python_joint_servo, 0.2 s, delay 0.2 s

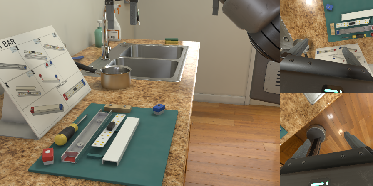R joints -20 137 38 119 -73 41 150, 409 -375 313, 0 0 -100, 0 -100 0, 110. L joints 130 -2 -123 69 -74 49 156, 578 72 300, 0 0 -100, 0 100 0, 110. Torso joints 778. Camera -13 859 427, 52 -78 -35, -83 -56 0
right.servo_j([-0.355, 2.386, 0.660, 2.076, -1.267, 0.714, 2.610])
right.gripper.move(0.110)
left.servo_j([2.265, -0.029, -2.149, 1.209, -1.293, 0.851, 2.721])
left.gripper.move(0.110)
torso.move(0.778)

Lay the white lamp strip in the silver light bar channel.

right.servo_j([-0.357, 2.392, 0.664, 2.077, -1.265, 0.716, 2.617])
left.servo_j([2.257, 0.067, -2.137, 1.368, -1.208, 0.777, 2.523])
left.gripper.move(0.070)
